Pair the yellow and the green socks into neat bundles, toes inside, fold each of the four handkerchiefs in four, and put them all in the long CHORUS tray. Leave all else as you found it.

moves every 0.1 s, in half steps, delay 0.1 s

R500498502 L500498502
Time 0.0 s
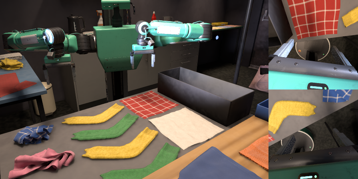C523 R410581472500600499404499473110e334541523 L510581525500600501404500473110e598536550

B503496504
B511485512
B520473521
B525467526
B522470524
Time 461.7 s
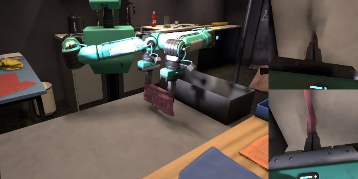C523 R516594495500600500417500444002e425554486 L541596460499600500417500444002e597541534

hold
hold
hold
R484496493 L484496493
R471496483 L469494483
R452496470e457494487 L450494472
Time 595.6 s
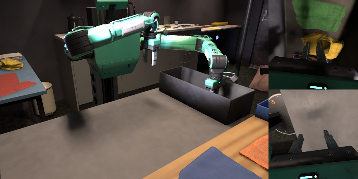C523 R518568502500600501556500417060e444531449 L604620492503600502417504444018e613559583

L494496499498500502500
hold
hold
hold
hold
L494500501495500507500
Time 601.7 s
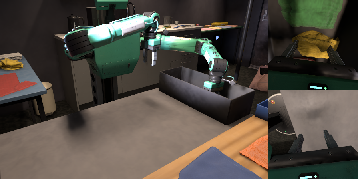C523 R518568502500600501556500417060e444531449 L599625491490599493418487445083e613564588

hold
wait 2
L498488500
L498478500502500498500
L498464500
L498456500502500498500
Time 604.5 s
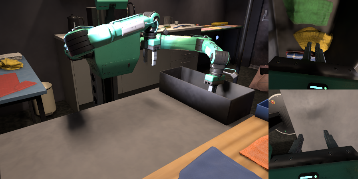C523 R518568502500600501556500417060e444531449 L599616491489599492418486445012e614560588

L493506495
L493506495496500503500
L493506497496500503500
L493508497499500504500
L495508497
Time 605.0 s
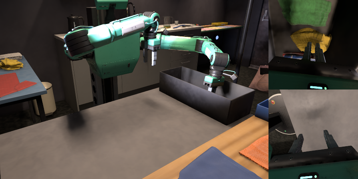C523 R518568502500600501556500417060e444531449 L598618489486599490418483445012e613562588

L495508497498500502500
L498508500
L498508502
L498508500
L496508499
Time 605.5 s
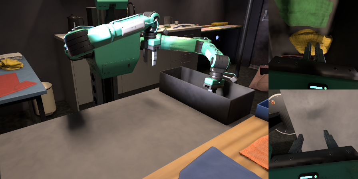C523 R518568502500600501556500417060e444531449 L598621489485598490419481445012e613563588

L496508501
L498508500
L498508500
L498510500
L498510500
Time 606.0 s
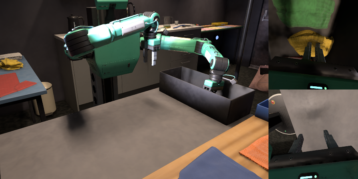C523 R518568502500600501556500417060e444531449 L597624489484598490418481445011e613565587

L498508500
L498508500
L498498500
hold
hold
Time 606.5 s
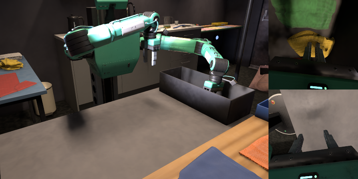C523 R518568502500600500556500417060e444531449 L597624489484598490419481445011e613565587

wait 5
L501500504
L505500505502500498500
L509502506503500495500
L509502506503500495500
L510502508503500495500
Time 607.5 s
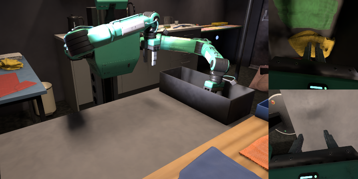C523 R518568502500600501556500417060e444531449 L599625489486599491418483445012e613565587

L512502510503500495500
L512504508503500493500
L512504508503500493500
L510504508505500495500
L512504510505500495500
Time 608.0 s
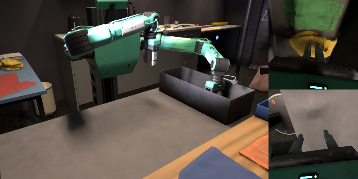C523 R518568502500600500556500417060e444531449 L601625491490599493418487445012e613565588

L512504508503500495500
L512504510503500493500
L508504509
hold
hold
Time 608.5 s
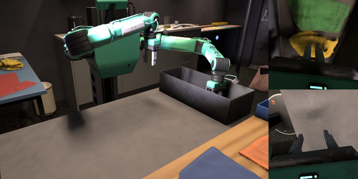C523 R518568502500600501556500417060e444531449 L604625493493600495417492445012e613564588

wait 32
L500498502507500493500
L500492502510500488500
L500494502508500490500
L500496502
hold
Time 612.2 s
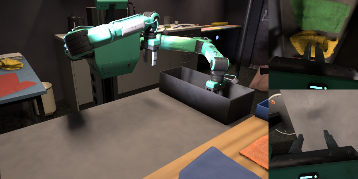C523 R518568502500600501556500417060e444531449 L605624493499600500417499444012e613563586

hold
hold
L494498503
L491498506
L489498508
L489498508502500498500
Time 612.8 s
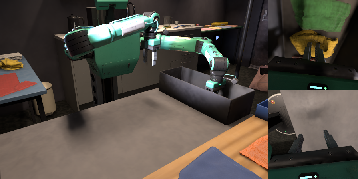C523 R518568502500600501556500417060e444530449 L604624493499600500417499444011e613563586

L489496508
L489496506
L493498505
hold
hold
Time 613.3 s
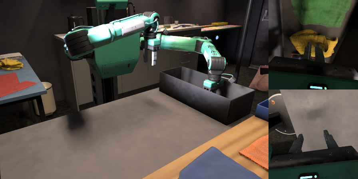C523 R518568502500600501556500417060e444531449 L602624495500600500417500444011e613562587

L498498500
L498496500
L498488500
L498478500
L500466498
L501458492498500500500
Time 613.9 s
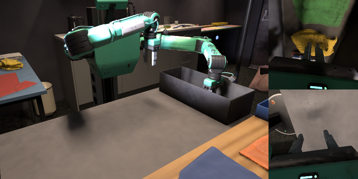C523 R518568502500600501556500417060e444531449 L602621495500600501417500444012e613562587

L505458483
L512464478
L514476473
L514486473e493492471
L510492478e493494475
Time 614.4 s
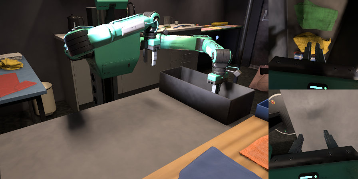C523 R518568502500600500556500417060e444531449 L605613490499600500417499444012e613559583

L507494484e495496483
hold
hold
hold
L498498500
L498498500500500498540
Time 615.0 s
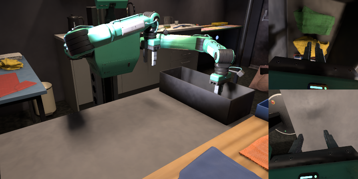C523 R518568502500600501556500417060e444530449 L607612487500600500417500444012e612558580

L496498501500508498540
L496496503500516498540
L495496505500526500524
L495496505500534500500
L493496505498538498500
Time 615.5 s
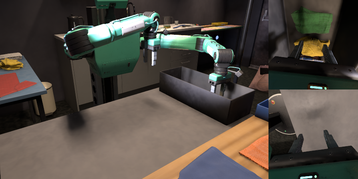C523 R518568502500600501556500417060e444530449 L606612487500600500410500456056e612558580

L492496503498538498500
L491498506500536498500
L491498504500536498500
L492498503498538498500
L492498503498538500500e501498506
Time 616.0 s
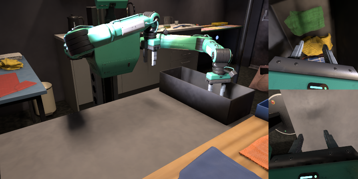C523 R518568502500600501556500417060e444530449 L605612488501600498401501489056e612558582

L491500506498536500500e501498506
L489500506498536500500e501502506
L491502504498536500500e501502504
L491504504498538500500
L490502502498538498500
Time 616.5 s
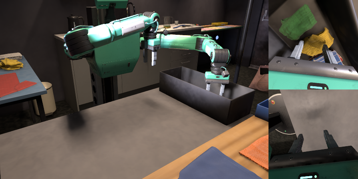C523 R518568502500600501556500417060e444530449 L603613489499600496403500525056e613558584

L490502502498536498500
L490506502498532500500
L492508503500528500500
L494506501500522500500
L496504501500516500500
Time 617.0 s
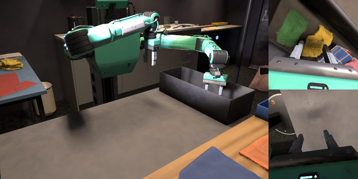C523 R518568502500600501556500417060e444530449 L601615490498600496414501551056e613560585

L496500501500508500500
L498498500
hold
hold
L496502501500500500507
L496506503
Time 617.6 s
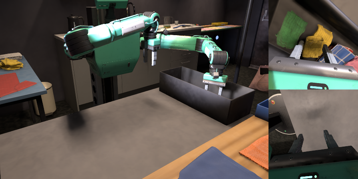C523 R518568502500600501556500417060e444530449 L601615490498600496416500554056e613560585

L496512503
L496516503
L496516501
L496514501
L496510501
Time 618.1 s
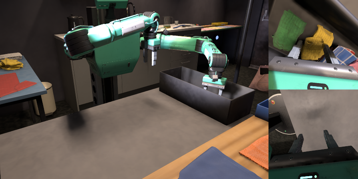C523 R518568502500600501556500417060e444530449 L601619490498600496416500554063e613561585

L496506503
hold
hold
L498498500500502500500
hold
hold
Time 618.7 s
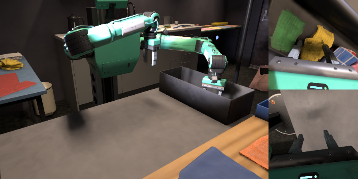C523 R518568502500600501556500417060e444530449 L601621490498600496416500554063e613562585

L498496500500500500460
L498496500500500500460
L498498500500500500460
L498498500500500500490
L498498500500500500490
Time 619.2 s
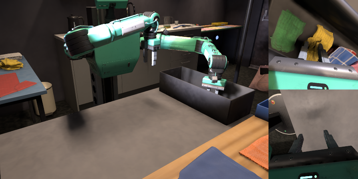C523 R518568502500600501556500417060e444530449 L601621490497600496416500555022e613562585

L498498500500500500490
L498498500500500500492
L498498500500500500491
L498496500500500500491
L496496501500500498495
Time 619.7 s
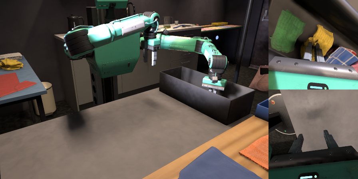C523 R518568502500600501556500417060e444530449 L601621490497600496416500555009e613562585

hold
L498498500
hold
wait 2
L496494503500502500500
L496490503500504500500
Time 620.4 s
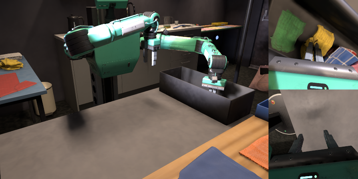C523 R518568502500600501556500417060e444530449 L601621490498600496416500555005e613562585

L494486503498508500500
L492484503498512502500e500492502
L491488506500516500500e500492502
L489492508500518500500e500496502
L487498508500520500500
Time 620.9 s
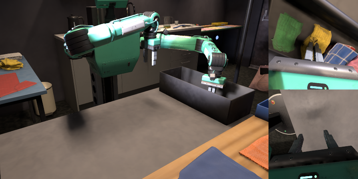C523 R518568502500600500556500417060e444530449 L599618491497600496422500563005e613561586

L487496508500520500500
L487498508500518500500
L487498506500518500500
L487498506500520500500
L487498506500520500500
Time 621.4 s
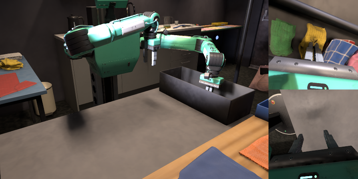C523 R518568502500600501556500417060e444530449 L597618493495600496434500575005e613561587

L489502508500516500500
L491506506500514500500
L493506505500510498500
L494504503500508498500
hold
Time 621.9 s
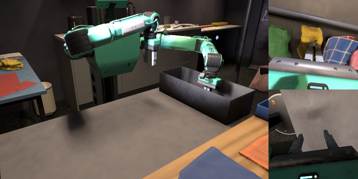C523 R518568502500600501556500417060e444530449 L595620495495600497445500583005e613562588

hold
hold
L503498495500496500500
L506500491500490500500
L508500486500488500500
L506500487500490500500
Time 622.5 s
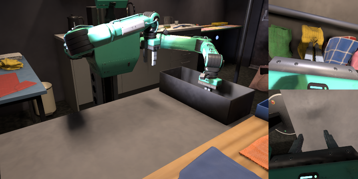C523 R518568502500600501556500417060e444530449 L596620494495600497443500582005e613562587

L505498493
L500498498500498500500
hold
hold
L498498500500500498540
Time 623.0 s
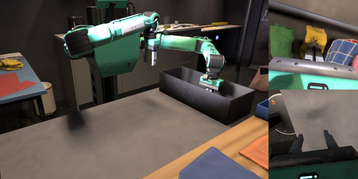C523 R518568502500600501556500417060e444530449 L597620492495600497439500579005e613562586

L498498500500500500540
L498496502500500500540
L498496502500500500524
L498498500
hold
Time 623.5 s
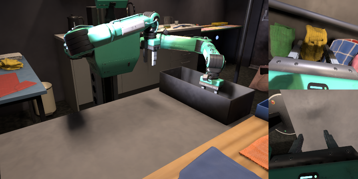C523 R518568502500600501556500417060e444530449 L597620492495600497439500579062e613562586

L498498500
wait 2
L498486500
L498472502502500498500e501484496
L499456504e499476496
L501448506502500498500
L508444509501502496500
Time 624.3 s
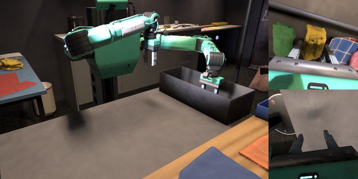C523 R518568502500600501556500417060e444531449 L597616492496600497439500579062e613560586

L515454514503504495500
L517454513503504495500
L514460512504502497500
L510470510504502497500
L507478507
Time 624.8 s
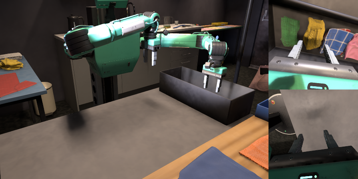C523 R518568502500600501556500417060e444530449 L601604495499600499440500580062e614554587

L503488504
L500494502
hold
hold
L499498496498508500500
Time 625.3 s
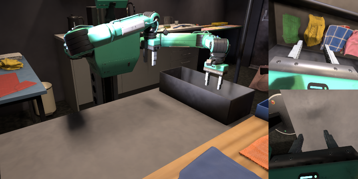C523 R518568502500600501556500417060e444530449 L602601496500600500441500581062e614553588

L504498489498518502500
L509500482499528504500
L510500478497532505500
Re500504500 L510500478497536505500e497500480
L511500480497536505500e496502478
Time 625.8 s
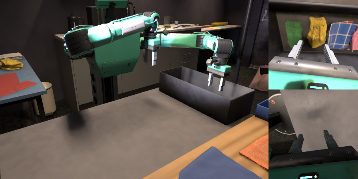C523 R518568502500600501556500417060e444530449 L605602492496600499459499591062e613554585

L510502478497538507500e496504476
L511504480497536507500
L509504480497536507500
L507504481498536511500
L507506483500536512500
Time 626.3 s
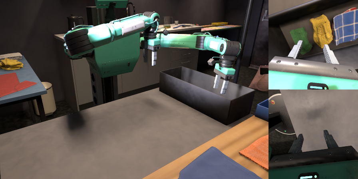C523 R518568502500600500556500417060e444530449 L608603486490599499491500600062e612555580

L507508483502534510500
L505510483502534510500
L505510483500534510500
L505510485500532510500
L504508487499528508500
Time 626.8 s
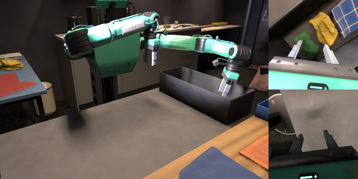C523 R518568502500600500556500417060e444530449 L610606481480598505522499598062e609557572

L503506491501522506500
L501504494501516504500
hold
hold
hold
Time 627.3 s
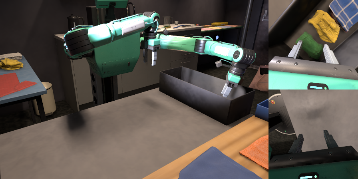C523 R518568502500600501556500417060e444530449 L611608479476597509536500593062e607559566

L495498505500492498460e502492502
L492498510499482496460e507496517
L488496514499474492460e511500527
L485496517498468490471e512502534
L483498519498464490500
L485500519500464490500
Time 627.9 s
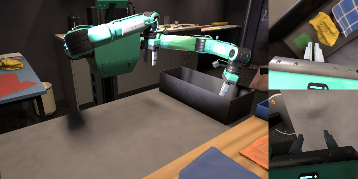C523 R518568502500600501556500417060e444530449 L609608482480598504520500598002e609558572

L485498517500464490500
L483500517500464490500
L481502520500464490500
L479502520501464492500
L479504520503464491500
